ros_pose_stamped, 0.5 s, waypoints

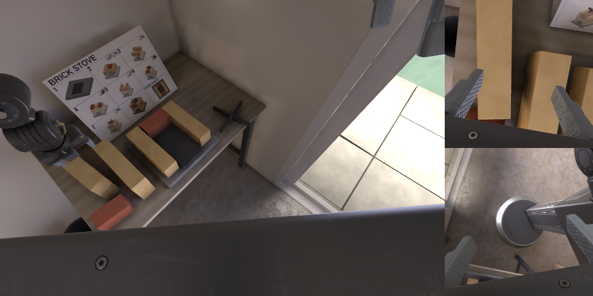R 320 -214 1363, -41 -21 -89, -90 25 35, 110. L 437 417 927, 24 20 -95, 65 -76 1, 83. Base. Camera 115 -5 1497, 47 -4 -88, -8 -100 0
right_pose: {position: {x: 0.3202, y: -0.2142, z: 1.3631}, orientation: {x: 0.612, y: -0.756, z: -0.049, w: 0.228}}
right_gripper: {position: 0.1100}
left_pose: {position: {x: 0.4370, y: 0.4168, z: 0.9266}, orientation: {x: -0.927, y: -0.341, z: -0.150, w: 0.052}}
left_gripper: {position: 0.0828}
base: {forward: 0.0000, left: 0.0000, turn_left: 0.000}

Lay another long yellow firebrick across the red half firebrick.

right_pose: {position: {x: 0.3202, y: -0.2141, z: 1.3632}, orientation: {x: 0.612, y: -0.756, z: -0.049, w: 0.228}}
left_pose: {position: {x: 0.4106, y: 0.4410, z: 0.9338}, orientation: {x: -0.889, y: -0.430, z: -0.143, w: 0.071}}
base: {forward: 0.0001, left: 0.0000, turn_left: 0.000}
